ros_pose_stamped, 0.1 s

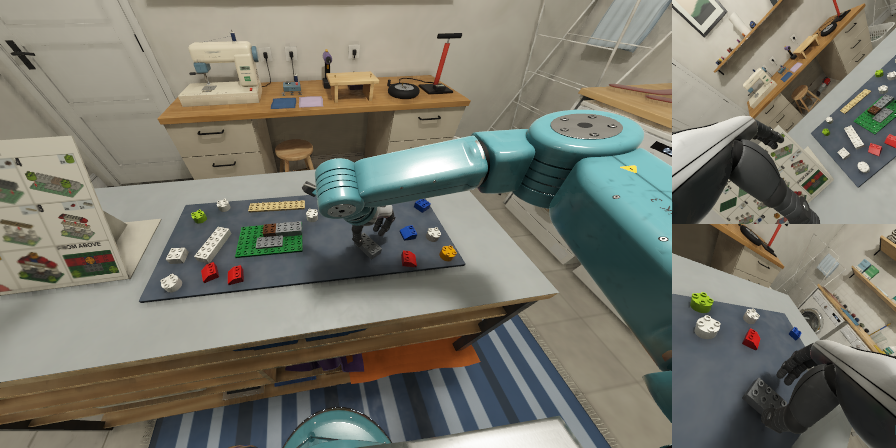R 489 -127 917, 1 0 -100, 51 -86 0, 46, tips 15 16 124, 24 77 125, 6 77 125. L 384 406 1234, 0 0 -100, -100 0 0, 96, tips 15 12 123, 21 -106 124, 4 -106 125. Base. Head -7 47. Camera 165 -10 1317, 68 -8 -73, -12 -99 0
right_pose: {position: {x: 0.4892, y: -0.1272, z: 0.9170}, orientation: {x: 0.965, y: 0.263, z: 0.003, w: 0.002}}
right_gripper: {position: 0.0459}
right_thumb: {thumb_x: 0.0152, thumb_y: 0.0163, thumb_z: 0.1242}
right_index: {index_x: 0.0235, index_y: 0.0771, index_z: 0.1253}
right_middle: {middle_x: 0.0063, middle_y: 0.0773, middle_z: 0.1253}
left_pose: {position: {x: 0.3836, y: 0.4065, z: 1.2336}, orientation: {x: -0.707, y: 0.707, z: 0.000, w: 0.000}}
left_gripper: {position: 0.0960}
left_thumb: {thumb_x: 0.0151, thumb_y: 0.0120, thumb_z: 0.1231}
left_index: {index_x: 0.0212, index_y: -0.1056, index_z: 0.1242}
left_middle: {middle_x: 0.0041, middle_y: -0.1062, middle_z: 0.1253}
base: {forward: 0.0000, left: 0.0000, turn_left: 0.000}
head: {pan: -0.120, tilt: 0.822}

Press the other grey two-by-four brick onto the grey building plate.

right_pose: {position: {x: 0.4881, y: -0.1270, z: 0.9060}, orientation: {x: 0.965, y: 0.263, z: -0.001, w: 0.000}}
right_gripper: {position: 0.0417}
right_thumb: {thumb_x: 0.0152, thumb_y: 0.0203, thumb_z: 0.1242}
right_index: {index_x: 0.0235, index_y: 0.0741, index_z: 0.1253}
right_middle: {middle_x: 0.0063, middle_y: 0.0743, middle_z: 0.1253}
left_pose: {position: {x: 0.3835, y: 0.4062, z: 1.2336}, orientation: {x: -0.707, y: 0.707, z: 0.000, w: 0.000}}
head: {pan: -0.117, tilt: 0.822}
